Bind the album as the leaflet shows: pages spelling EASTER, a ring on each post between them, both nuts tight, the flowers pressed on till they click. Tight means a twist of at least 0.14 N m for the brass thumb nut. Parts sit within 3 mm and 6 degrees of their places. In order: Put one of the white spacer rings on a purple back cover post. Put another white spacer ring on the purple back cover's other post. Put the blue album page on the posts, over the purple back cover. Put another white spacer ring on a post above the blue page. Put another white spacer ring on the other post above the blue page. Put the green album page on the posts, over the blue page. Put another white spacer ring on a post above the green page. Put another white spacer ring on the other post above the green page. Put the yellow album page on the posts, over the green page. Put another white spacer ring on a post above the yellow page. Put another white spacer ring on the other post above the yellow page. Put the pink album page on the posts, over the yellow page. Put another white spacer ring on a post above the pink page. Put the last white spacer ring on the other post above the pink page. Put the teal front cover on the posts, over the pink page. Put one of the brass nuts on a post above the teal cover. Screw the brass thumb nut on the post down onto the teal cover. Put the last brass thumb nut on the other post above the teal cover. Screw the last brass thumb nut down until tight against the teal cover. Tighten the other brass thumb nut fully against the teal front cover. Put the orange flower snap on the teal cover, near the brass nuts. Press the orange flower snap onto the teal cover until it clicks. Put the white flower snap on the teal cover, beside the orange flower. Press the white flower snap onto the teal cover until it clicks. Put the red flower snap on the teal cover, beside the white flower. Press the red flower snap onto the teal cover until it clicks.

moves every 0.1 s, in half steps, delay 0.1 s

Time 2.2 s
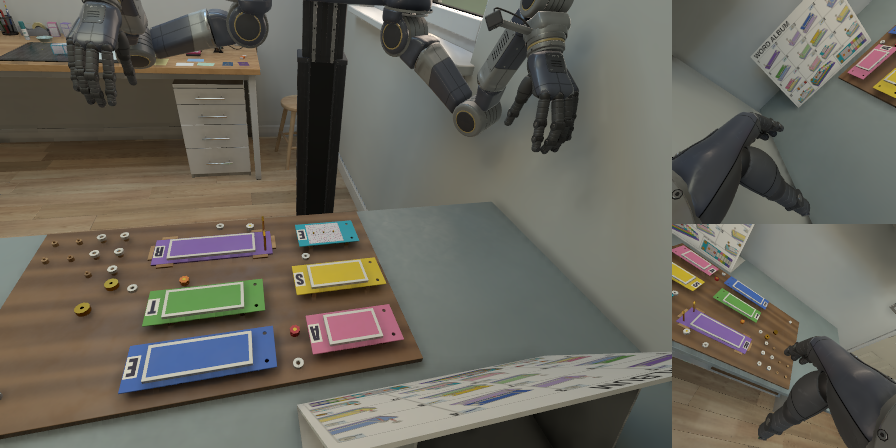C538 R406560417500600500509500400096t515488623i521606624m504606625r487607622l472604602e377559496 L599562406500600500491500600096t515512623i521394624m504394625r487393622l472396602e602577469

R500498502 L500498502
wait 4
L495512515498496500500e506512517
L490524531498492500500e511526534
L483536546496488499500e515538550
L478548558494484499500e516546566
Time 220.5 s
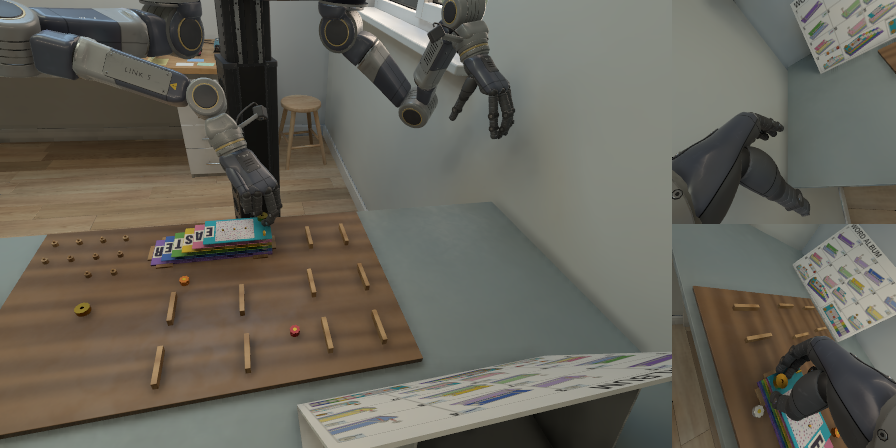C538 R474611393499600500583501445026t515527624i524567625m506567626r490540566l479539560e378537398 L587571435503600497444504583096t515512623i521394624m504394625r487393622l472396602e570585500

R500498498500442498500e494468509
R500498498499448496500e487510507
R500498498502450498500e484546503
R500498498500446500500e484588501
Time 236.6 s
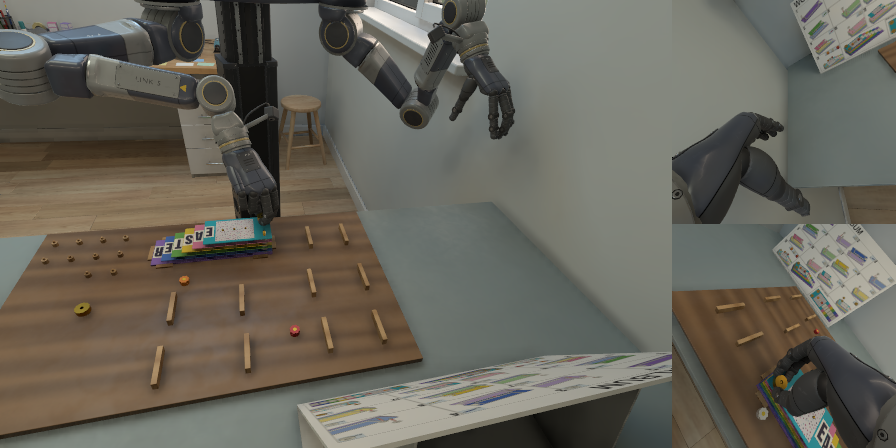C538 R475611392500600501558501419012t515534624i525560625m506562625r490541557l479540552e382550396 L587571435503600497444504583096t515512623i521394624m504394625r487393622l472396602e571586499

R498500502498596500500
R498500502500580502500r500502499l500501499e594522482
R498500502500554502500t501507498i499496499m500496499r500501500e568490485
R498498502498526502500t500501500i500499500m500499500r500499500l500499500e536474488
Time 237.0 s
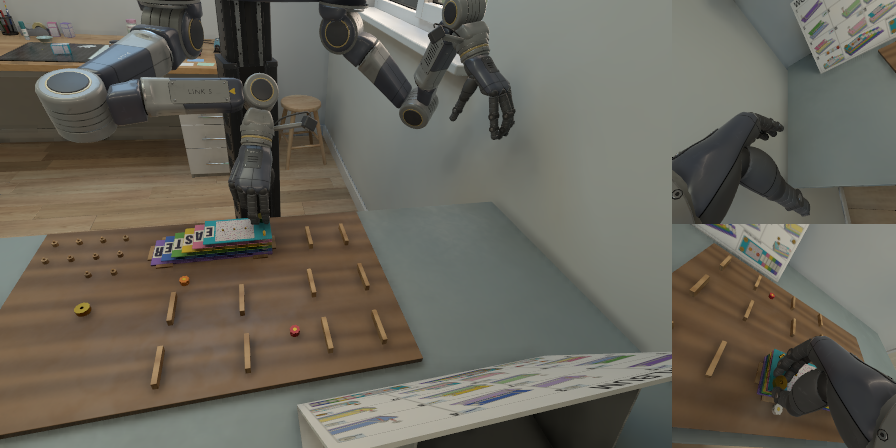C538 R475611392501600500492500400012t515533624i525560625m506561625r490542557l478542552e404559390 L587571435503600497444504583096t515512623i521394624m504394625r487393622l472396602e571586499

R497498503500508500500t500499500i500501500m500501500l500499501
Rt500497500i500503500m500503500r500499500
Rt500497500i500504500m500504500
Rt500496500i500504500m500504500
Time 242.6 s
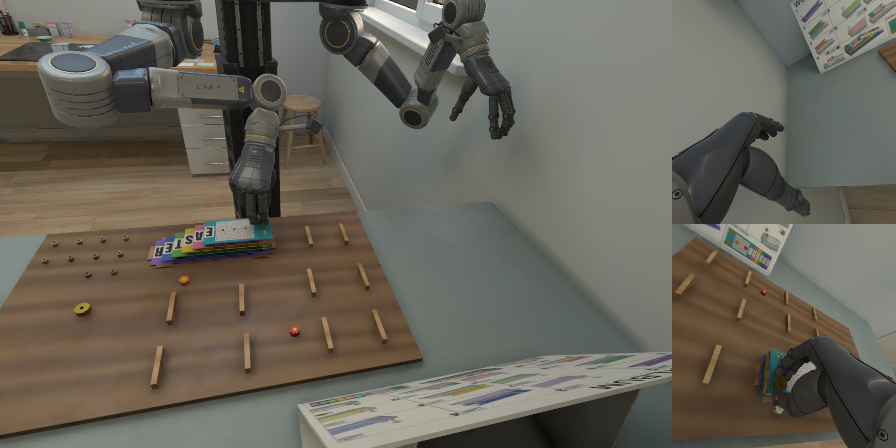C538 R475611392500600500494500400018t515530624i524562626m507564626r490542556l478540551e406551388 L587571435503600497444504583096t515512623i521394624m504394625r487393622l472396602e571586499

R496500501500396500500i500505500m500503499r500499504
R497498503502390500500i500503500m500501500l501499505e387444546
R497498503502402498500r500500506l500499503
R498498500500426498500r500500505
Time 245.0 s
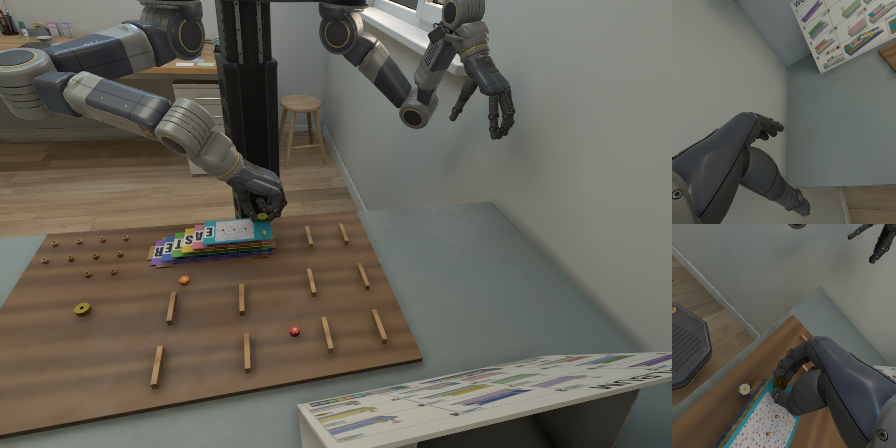C538 R474611392499600500593501538014t514533624i524560626m506562626r490540565l479539558e377554399 L587571435503600497444504583096t515512623i521394624m504394625r487393622l472396602e571586499

R496500501500562498500i498492497r500500497l501500497e500392500
R498500500500554498500
R498498500500552500500r500500497l500500498
R497498503500552500500l500500498
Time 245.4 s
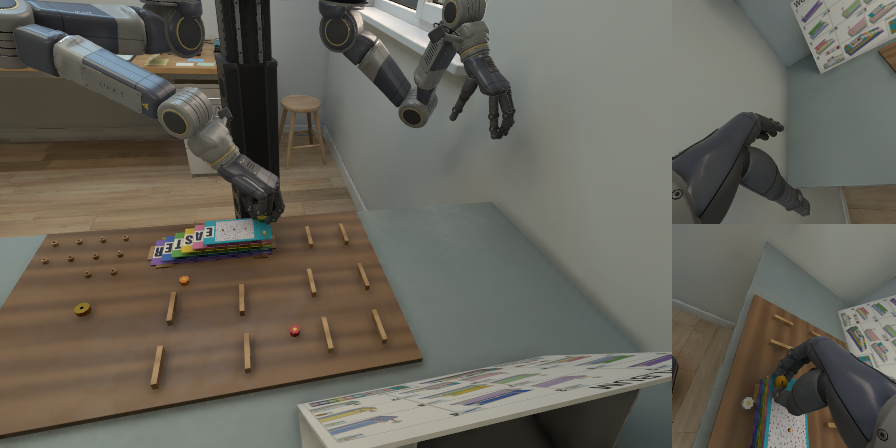C538 R474611392500600500599500487013t515533624i524560625m506562626r490540561l480539555e376533400 L587571435503600497444504583096t515512623i521394624m504394625r487393622l472396602e570585500

R497500503500554500500
R496500501500556500500r500501497l500501498
R498500500498560500500e516558486
R498500500498576500500
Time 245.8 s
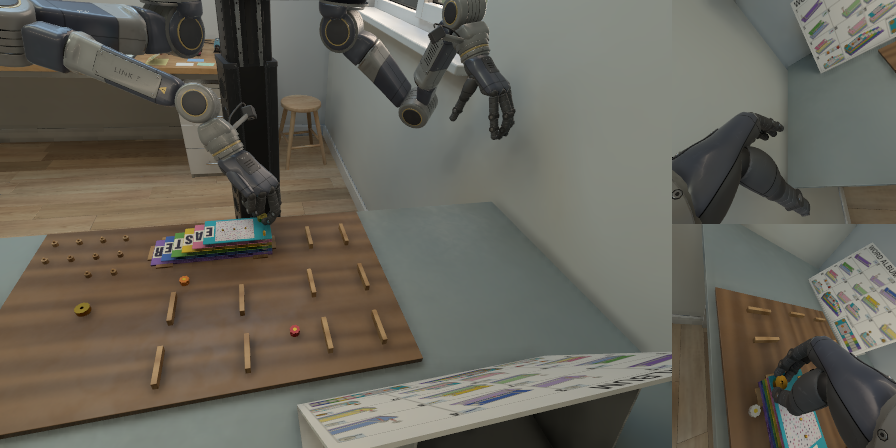C538 R475611392500600501583500445013t515534624i524560625m506562626r490541558l479540552e378539398 L587571435503600497444504583096t515512623i521394624m504394625r487393622l472396602e571586500

R498498500500596500500e572562462
R498498500500606500500t501512496r499501499l500501499
R500500500498608500500e625554461
R498500502498594502500
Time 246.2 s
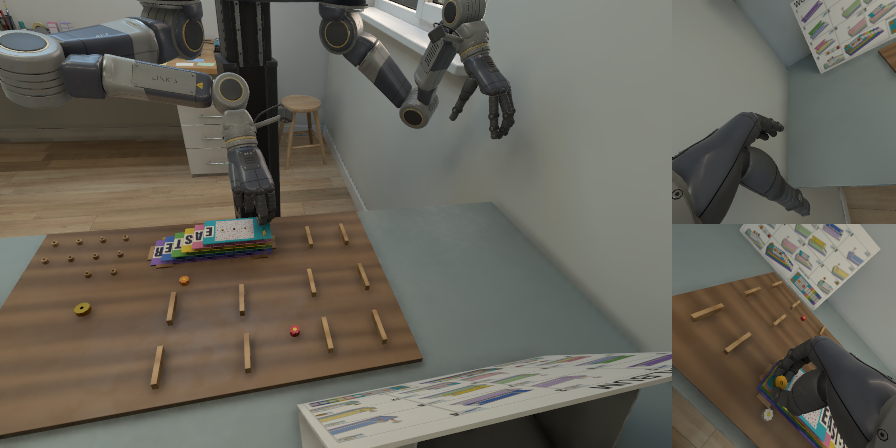C538 R475611392501600500536500407013t515533624i524560625m506562625r490541557l479541551e390549392 L587571435503600497444504583096t515512623i521394624m504394625r487393622l472396602e571585499

R497500503500574502500t501511497i499494498m500494498r500501499e589512485
R497500503500544502500t501505499i500498499m500497499r500501500e555480488
R496498501498518502500t501500500i500501500m500501500r500499500e523474491
Rt501498500i500503500m500502500r500499500
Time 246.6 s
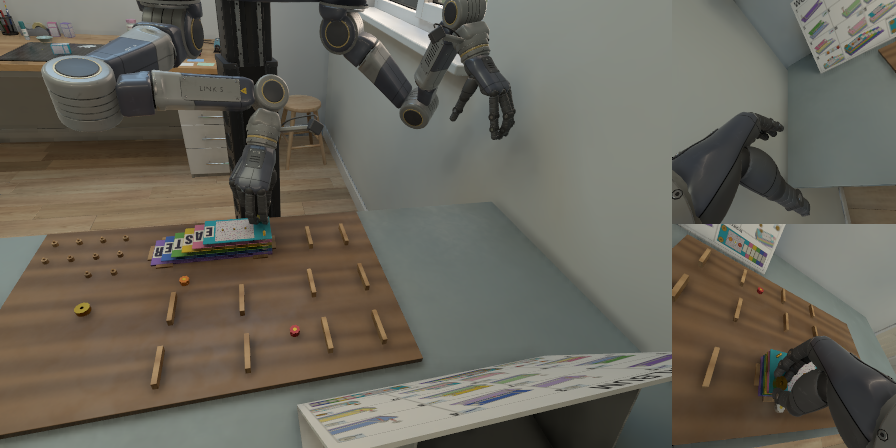C538 R475611392500600500482500402013t514533624i524560625m506562626r490542556l478541551e409552388 L587571435503600497444504583096t515512623i521394624m504394625r487393622l472396602e571586499

R496498501500500500500t501497500i499503500m500503500
Rt500496500i499504500m500504500
Rt500496500i500505500m500504500r500499502l501498502
Ri500504500r500499506l500498505
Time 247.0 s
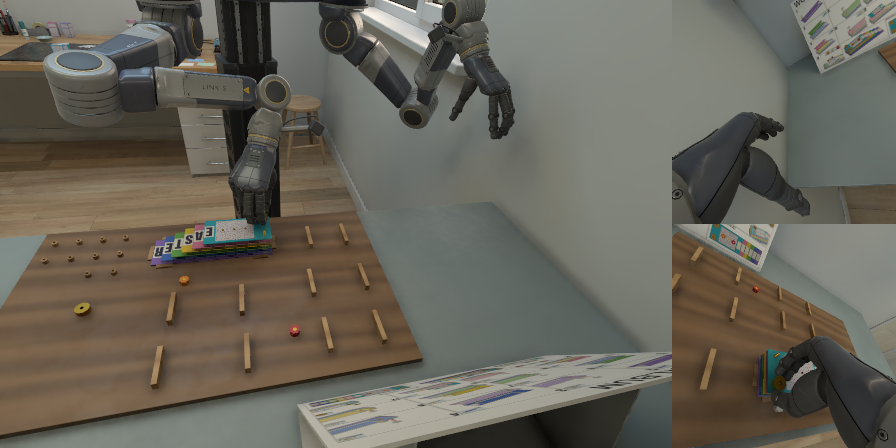C538 R475611392500600500480500402020t514529624i523564625m506565626r490541556l478541551e410551388 L587571435503600497444504583096t515512623i521394624m504394625r487393622l472396602e571585499

Ri500502500r500499505l500499504
Rl500499503e498514502
Rt501500500r500500502l500500502e495530505
Rr500500502e491538506
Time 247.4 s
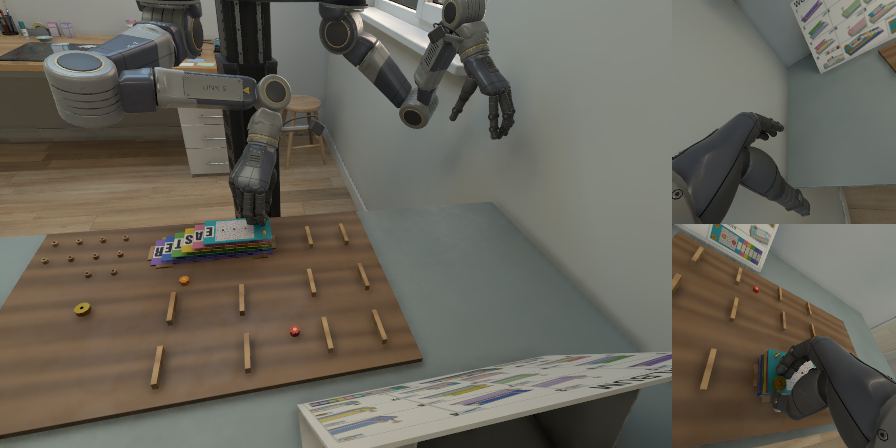C538 R475611392500600500480500402026t514527624i523568625m506568626r490540561l478539555e409554388 L587571435503600497444504583096t515512623i521394624m504394625r487393622l472396602e571585499

R498500502500496500500r500500502l501500502
R498500502500490500500m501500500r500500502l501500502
R498498500500476500500r500500502e475480499
R498498500500456500500r500500502l500500502
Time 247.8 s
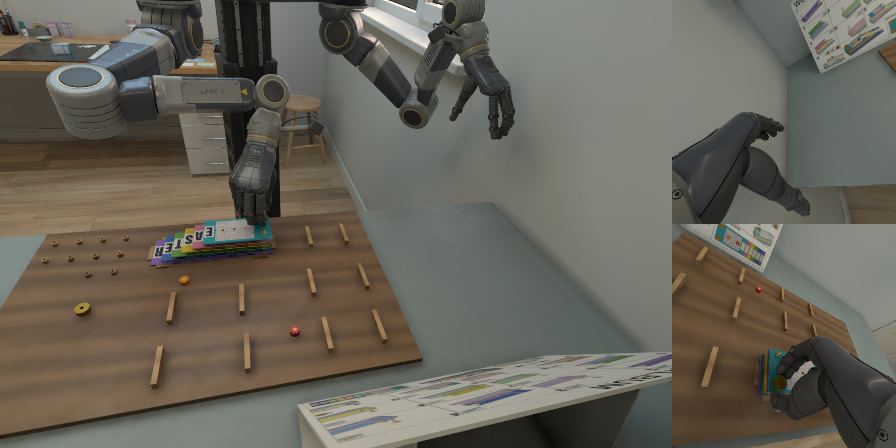C538 R475611392500600500484500401026t515527624i523568625m506568626r490540564l479539558e408557389 L587571435503600497444504583096t515512623i521394624m504394625r487393622l472396602e571586499

R497500503500434500500
R496500501500414500500r500500501
R496498501502400500500
R497498503502396500500e393446543
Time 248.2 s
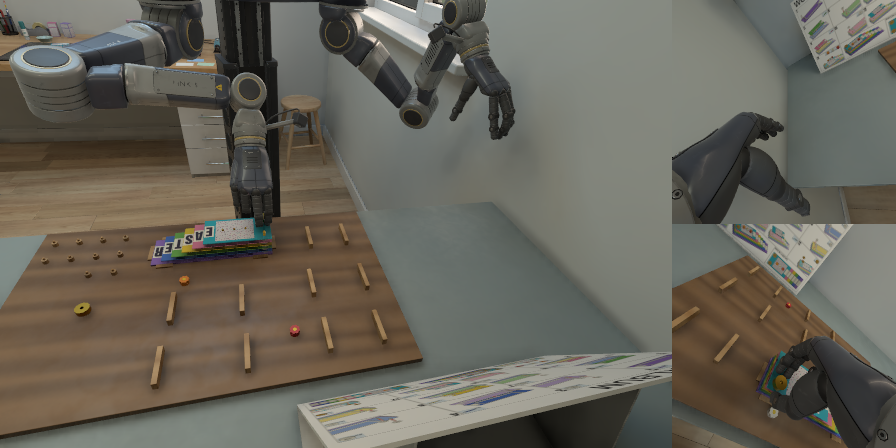C538 R475611392499600500531500405026t515527624i523568625m507567626r490540566l479539559e393550391 L587571435503600497444504583096t515512623i521394624m504394625r487393622l472396602e571586499

R496498501500404498500
R498498500500424498500
R498498500502438498500e485436515
R498498500502444498500
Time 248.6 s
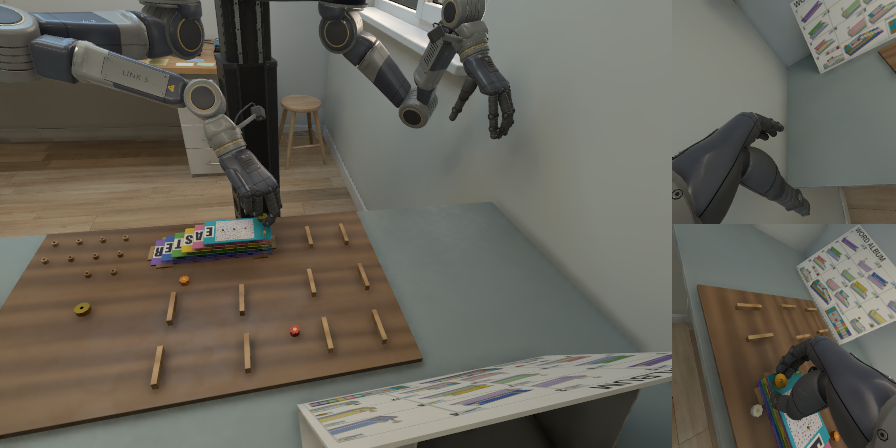C538 R474611392498600499585501447026t515527624i523568625m507567626r490540566l479539559e377538399 L587571435503600497444504583096t515512623i521394624m504394625r487393622l472396602e570585500

R500498498502446498500
R499498496500448498500
R500498498500450498500e486558501
R500500502500450500500e482600500
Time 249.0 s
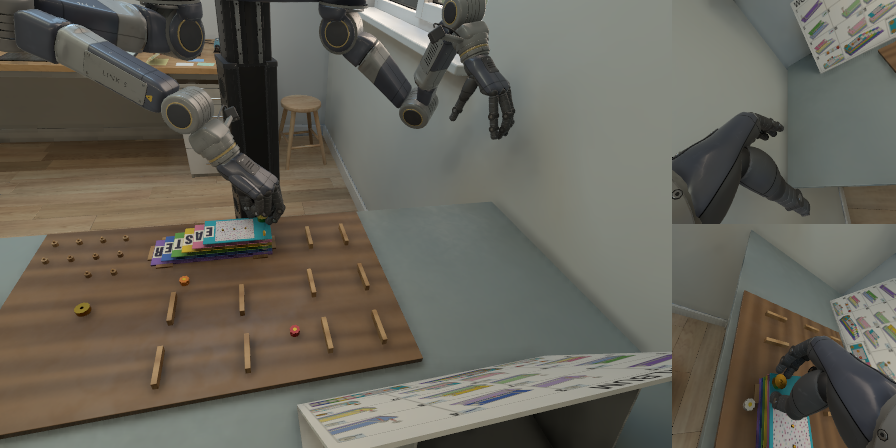C538 R474611392499600499599501485026t515527624i523568625m507567626r490540566l479539559e377529400 L587571435503600497444504583096t515512623i521394624m504394625r487393622l472396602e571585499

R498500500500440500500e500612498
R498500500500420500500e525604491
R500498502500410500500
R500498502500420500500
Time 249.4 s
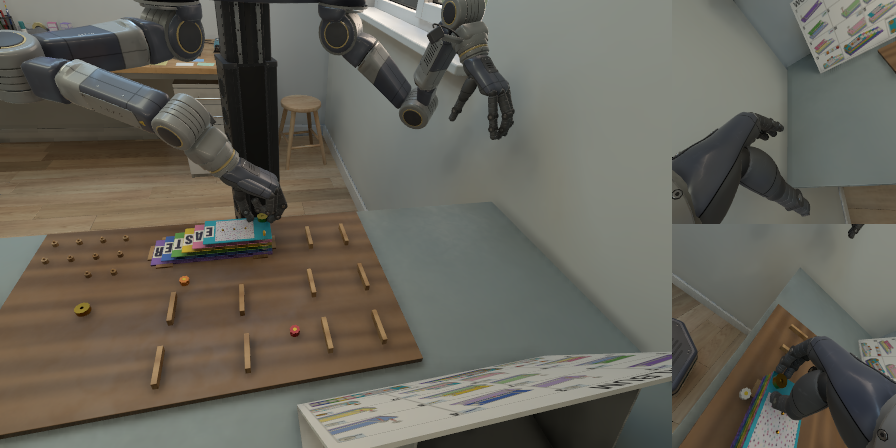C538 R474611392500600500595500532026t515527624i523567625m507567626r490540566l479539559e376551400 L587571435503600497444504583096t515512623i521394624m504394625r487393622l472396602e571586499

R500500502500438500500t500505500i500495500m500494500e551504473
R500498500500466500500
Rt500505500i500495500m500494500
Rt500504500i500495500m500499499
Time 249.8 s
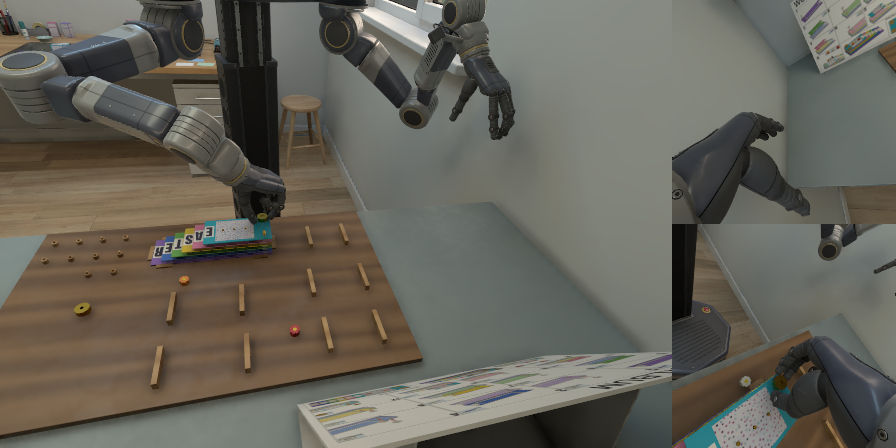C538 R474611392501600500571499571019t515530624i523564625m507564626r490540566l479539559e386555395 L587571435503600497444504583096t515512623i521394624m504394625r487393622l472396602e571586499

R498500500498510500500t500504500i500495500
R498500500498534500500t500502499i500498499m499495498
R496500501500558500500t501507498i499497499m499493498r500500498l500500498
R497500503500578500500t501509497i499496498m499492498r500500497l501500497e447480528
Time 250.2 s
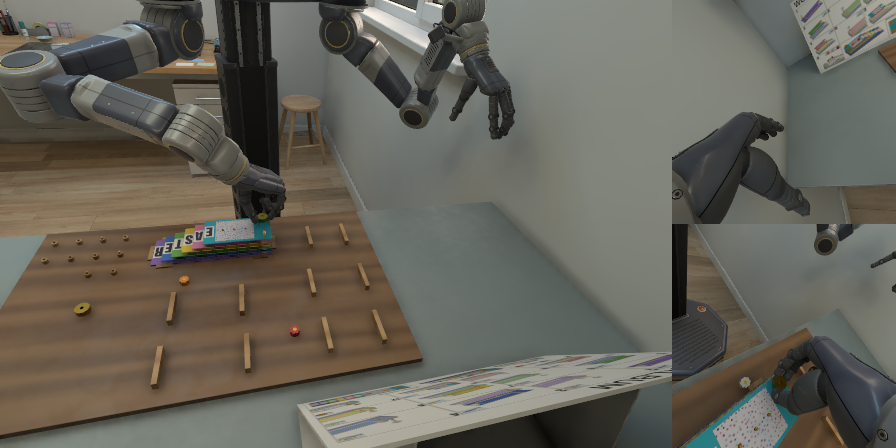C538 R474611392500600500578500563016t515532625i524561626m507563626r490540566l479539559e383555396 L587571435503600497444504583096t515512623i521394624m504394625r487393622l472396602e571586499

R498500500500588500500t502511497i499495498e450444523
R498500500500580500500t502511496i499494498m500492497r500500497l501501497
R498500500500566500500t503512496r500500497
R498500500498558500500i498493498l500500498e502438500
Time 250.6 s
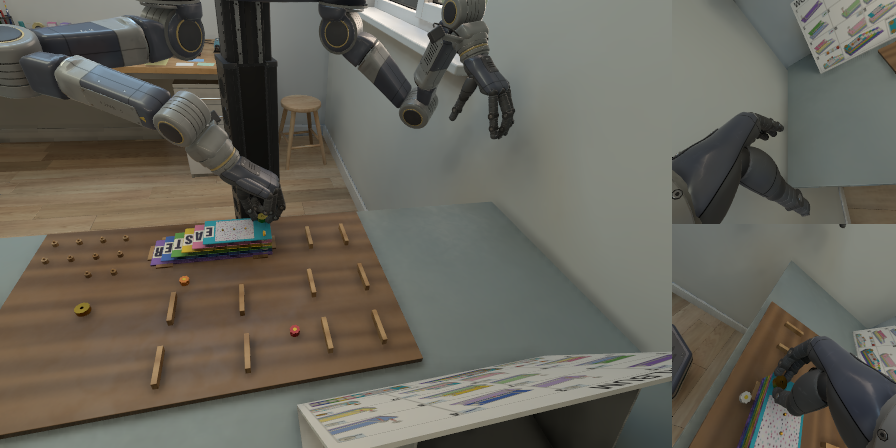C538 R474611392499600500600501508013t514534624i524561625m506562626r490540563l479539556e374546401 L587571435503600497444504583096t515512623i521394624m504394625r487393622l472396602e571586499

R497498503498556500500r500500497l500500498e513440495
R497498503500558500500t502510497i498494498l500500498
R498500502500558498500t503512497i498493498r500501497l500501498
R498500502500560498500l500501498
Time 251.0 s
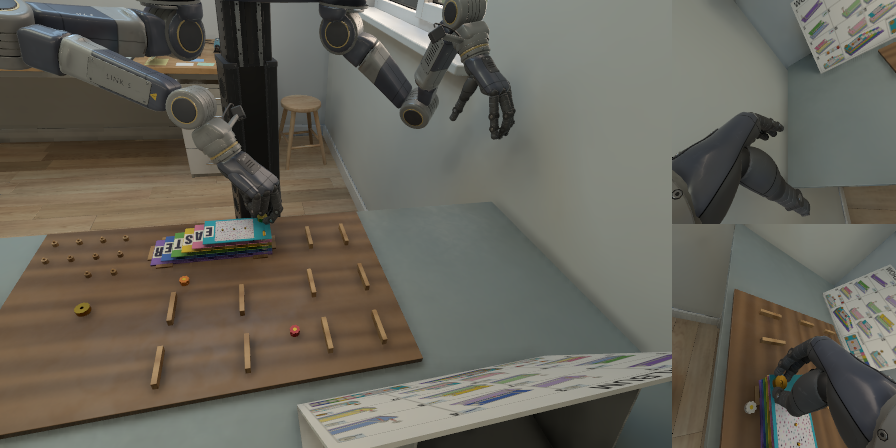C538 R474611392499600500594501466013t514534624i524561625m506562626r490540559l479540553e375536400 L587571435503600497444504583096t515512623i521394624m504394625r487393622l472396602e571585499

R498500502500568500500
R498500500500584502500t503510497r499501499l500501499e555556468
R500498500498598500500t503512496l500501499
R500500500498608500500t503511496r500501499e616556457
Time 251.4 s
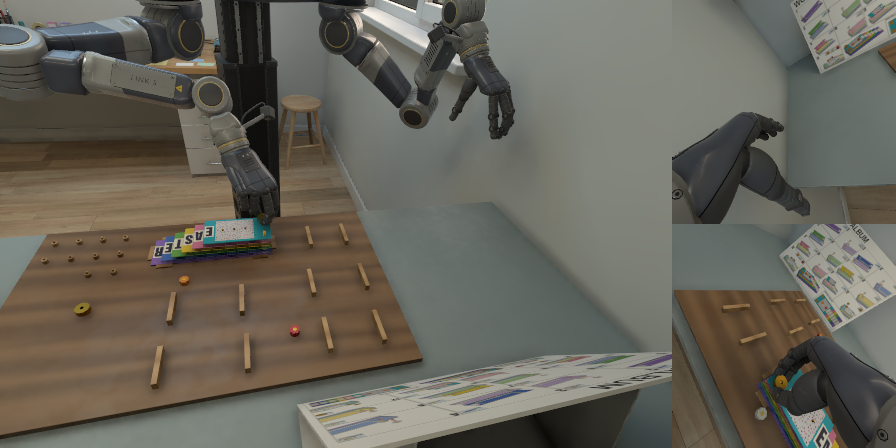C538 R475611392500600501564501423013t514534624i524562625m506562626r490541557l478541552e381548397 L587571435503600497444504583096t515512623i521394624m504394625r487393622l472396602e571586499

R498500500500604500500r500501499
R498498502500588502500t506513496e606532480
R499498504500564502500t505509498i499496499m500496499e583496484
R498500502498534502500t501502500i500499500m500501500e545480488
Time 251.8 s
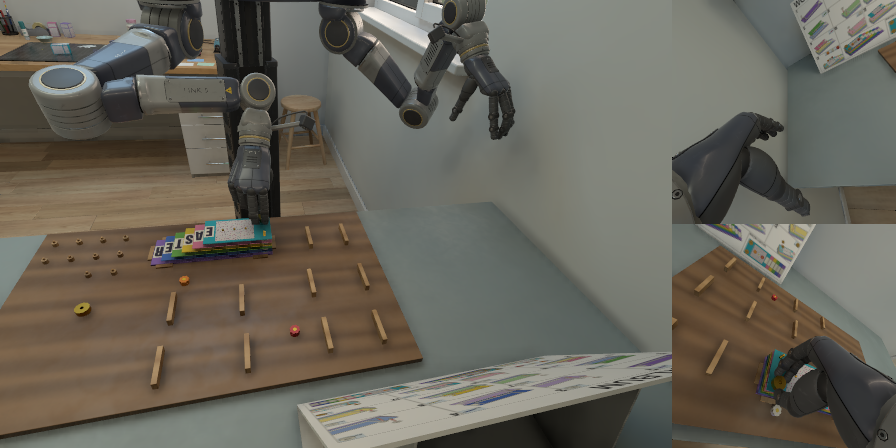C538 R475611392501600500495500400013t512533624i524561625m506560625r490542556l478542551e403558390 L587571435503600497444504583096t515512623i521394624m504394625r487393622l472396602e571585499

Rt499499500i500501500m500502500r500499500e517480494
R496500501500502500500t499497500i500503500m500503500
Rt500496500i499504500m500504500
Rt500495500i500504500m500505500r500500501l500500501
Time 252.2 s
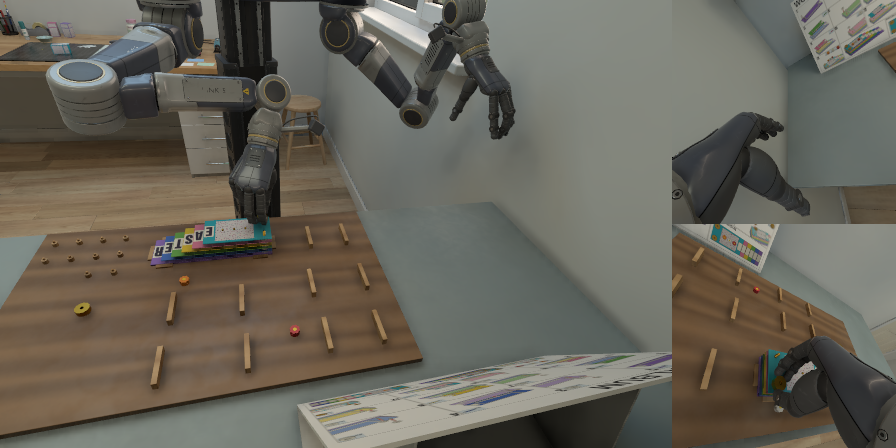C538 R475611392500600499480499402018t512530624i524563626m506564626r490541556l478542551e409555388 L587571435503600497444504583096t515512623i521394624m504394625r487393622l472396602e570585500

Rt502497500i500503500r500499502l500498504
R500498502r500499506l500499503
R498494502r500499504l501498505
R498484502t501500501r500500503l500500503e501480496
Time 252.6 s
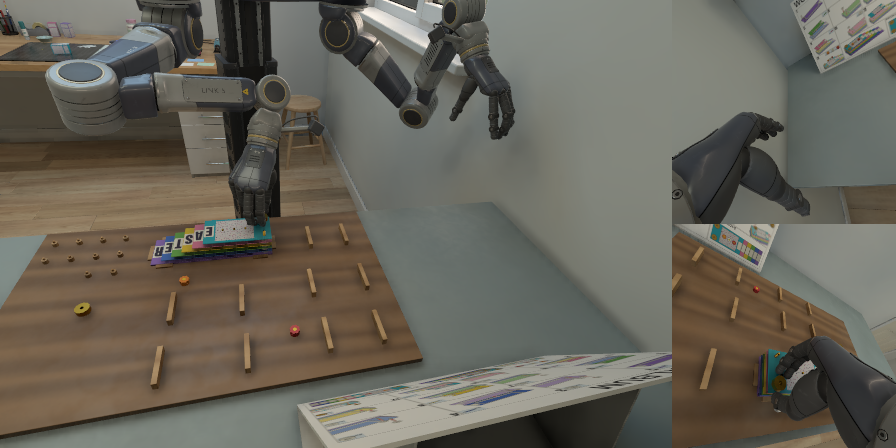C538 R475611392500600499480499402026t514527624i524567626m506568626r490540560l478540554e409555388 L587571435503600497444504583096t515512623i521394624m504394625r487393622l472396602e570585500

R493476495t501498501i500502500m500501500r500500502l500500503e495462495
R477472480t501498500r500500502l500500502e473442498
R456476466r500500502e444448506
R437486452r500500502l501500501e414466516
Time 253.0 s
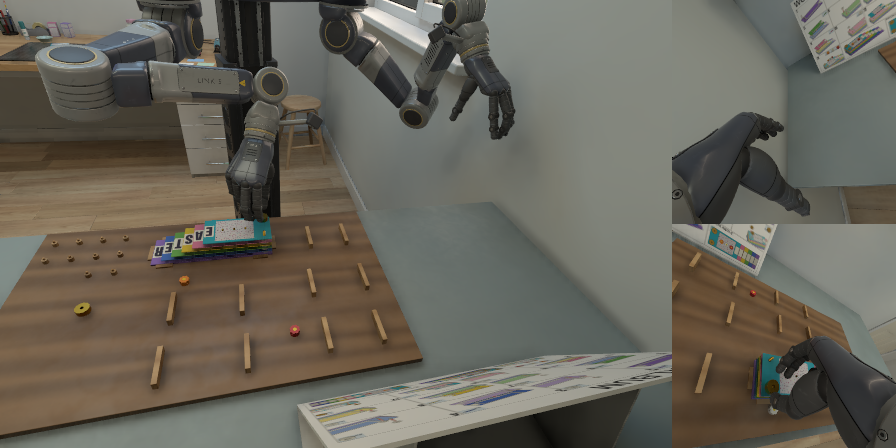C538 R472606389500600499480499402029t515525625i524569626m506569626r490540563l478540558e403544388 L587571435503600497444504583096t515512623i521394624m504394625r487393622l472396602e571585499

R426494440r500500502l501500501e400478527
R423498435r500500502e399482536
R423498437500498500500l500499501e403502543
R424498439e414506547
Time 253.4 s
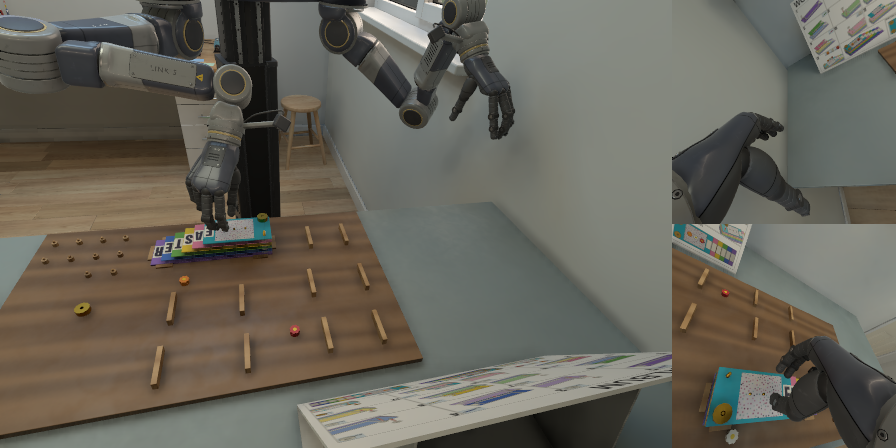C538 R458605378500600500480500402029t515525624i524569626m506569626r490540565l479540559e387541393 L587571435503600497444504583096t515512623i521394624m504394625r487393622l472396602e571585499

R425498436e424498549
R425498436e438488546
R426498438e448490544
R423498437e454492543 Le498498502
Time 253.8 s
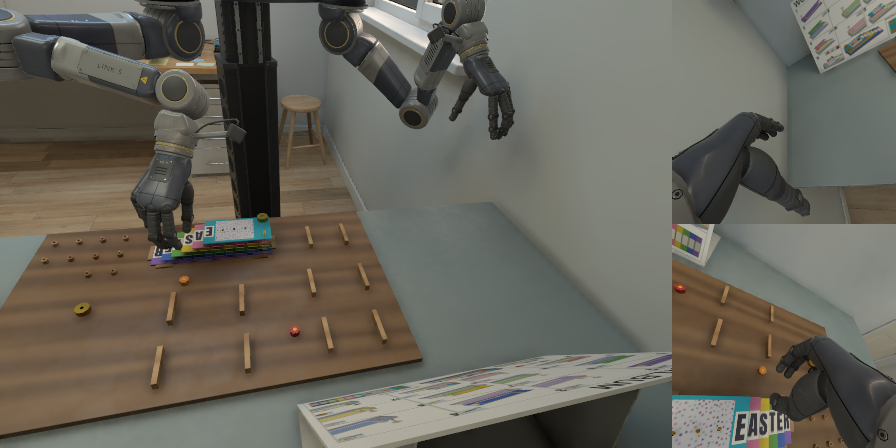C538 R441605364500600500481500402029t515525624i524569626m506569626r490540566l478539559e369541404 L587571435503600497444504583096t515512623i521394624m504394625r487393622l472396602e571586499

R424500439500498500500e463498538
R424498439e467496536
R426500438e477502527
R426510438e480508523
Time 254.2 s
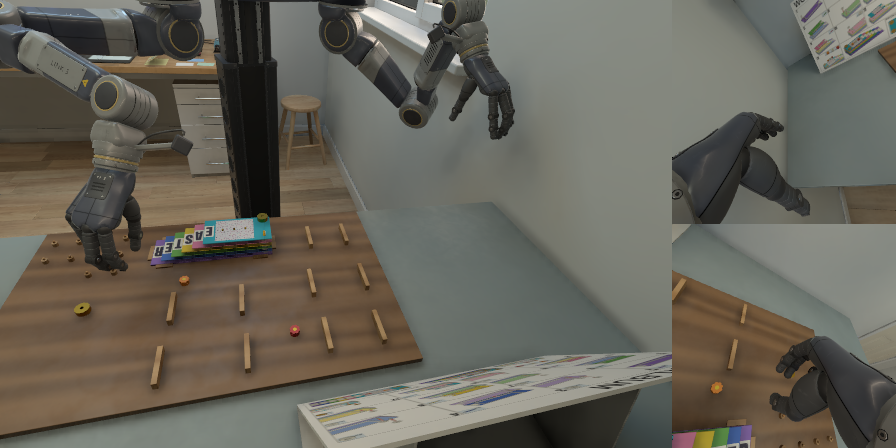C538 R425605350500600500482500402029t515525624i524569626m506569626r490540566l478539559e360539413 L587571435503600497444504583096t515512623i521394624m504394625r487393622l472396602e571585500

R435522444e488518513
R456536464e498522502
R478546484e500526500
R493534495
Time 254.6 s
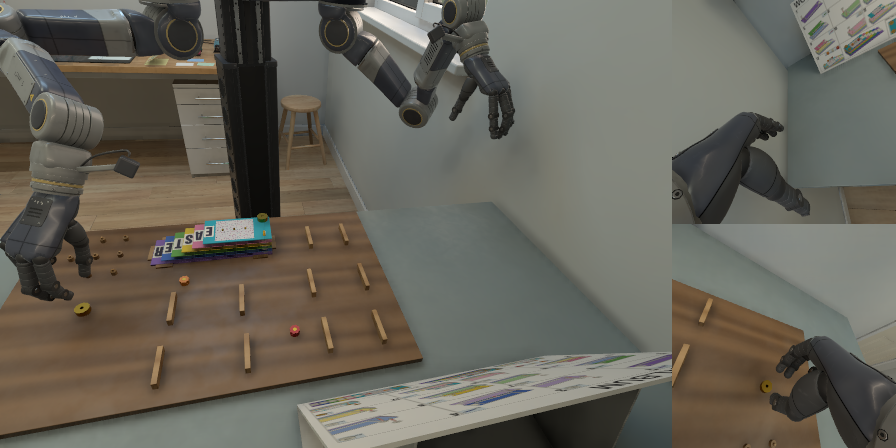C538 R411610338500600501482501402029t515525624i524569626m506569626r490540566l478539559e358542416 L587571435503600497444504583096t515512623i521394624m504394625r487393622l472396602e571585500

R500520502
R501508504
hold
hold
